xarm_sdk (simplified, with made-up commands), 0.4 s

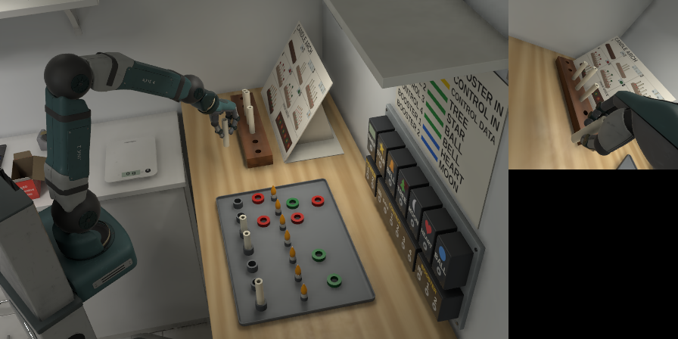R 564 37 141, 0 -1 -100, 100 5 0, 13, tips 15 32 124, 24 59 125, 6 59 125. Base. Camera -260 -1078 1131, 49 59 -64, 73 -68 -7
arm.set_servo_cartesian([563.9, 36.7, 140.6, -179.9, 0.3, 92.9])
arm.set_gripper_position(112)
arm.move_thumb(14.8, 31.5, 124.1)
arm.move_index(24.2, 59.4, 125.1)
arm.move_middle(6.3, 58.9, 124.9)
base.move(0.0, 0.0, 0.0)

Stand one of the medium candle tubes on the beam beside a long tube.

arm.set_servo_cartesian([630.7, 122.6, 148.1, -180.1, -0.1, 100.6])
arm.set_gripper_position(86)
arm.move_thumb(15.0, 33.3, 123.7)
arm.move_index(23.9, 57.3, 125.2)
arm.move_middle(6.3, 58.6, 124.7)
base.move(-0.1, 0.0, 0.0)
